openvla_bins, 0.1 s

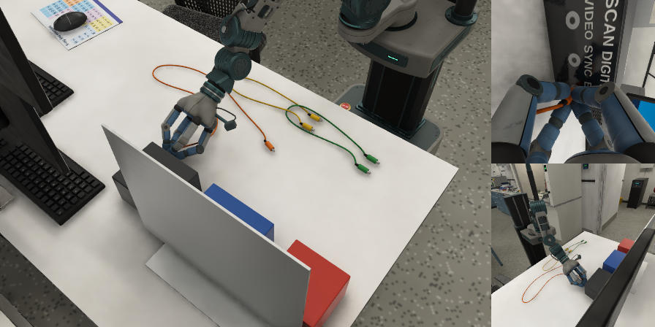R -182 -31 1201, -58 82 3, -78 -54 -32, 7, tips 0 -18 156, 10 0 157, 0 8 156, -16 0 155. Camera 994, -4 -59 -81

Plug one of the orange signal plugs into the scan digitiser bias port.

127 129 127 128 128 128 0 128 128 128 128 128 128 128 128 128 129 128 128
